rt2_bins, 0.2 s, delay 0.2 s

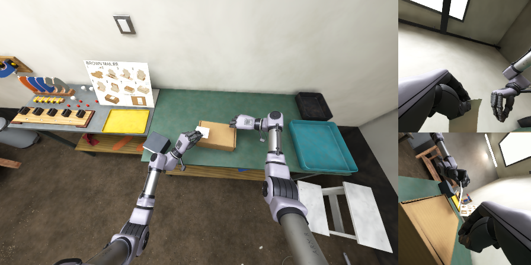R 654 -127 125, 40 46 -79, -19 89 42, 0, tips 15 41 123, 21 52 125, 5 50 125, -12 41 60, -27 39 55. L 537 47 170, 66 -72 -22, -31 0 -95, 0, tips 15 -42 124, 21 -52 125, 5 -53 125, -12 -43 56, -28 -40 50. Base. Head 8 62. Camera 224 9 803, 47 7 -88, 14 -99 0

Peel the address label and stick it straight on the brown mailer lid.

0 128 128 128 128 128 128 255 128 128 128 128 128 128 128 128 128 128 128 128 128 128 128 137 107 124 128 128 130 255 128 128 128 128 128 128 128 128 128 128 128 128 128 128 128 128 128 128 128 128
